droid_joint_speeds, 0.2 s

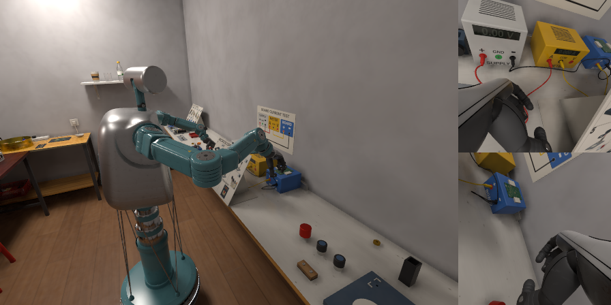R joints 80 69 -71 104 57 -63 11, 559 -398 252, 13 -35 -93, 93 36 0, 22, tips 17 21 107, 17 73 108, 7 44 74. L joints 76 63 -92 75 131 -48 18, 507 309 122, -30 -78 -56, -87 -2 50, 22, tips 16 -21 107, 17 -73 107, 6 -44 74. Torso joints 308. Base. Camera 14 -1095 698, 38 85 -36, 91 -42 -4

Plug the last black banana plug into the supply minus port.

[-0.05, -0.07, 0.04, -0.04, 0.22, -0.09, 0.24, 0.77, 0.000, 0.000, 0.000, 0.000, 0.000, 0.000, 0.000, 0.000, 0.000, -0.01, 0.03, -0.01, 0.07, -0.02, 0.04, 0.03, 0.77, 0.000, 0.000, 0.000, 0.000, 0.000, 0.000, 0.000, 0.000, 0.000, 0.000, 0.000, 0.000, 0.00]
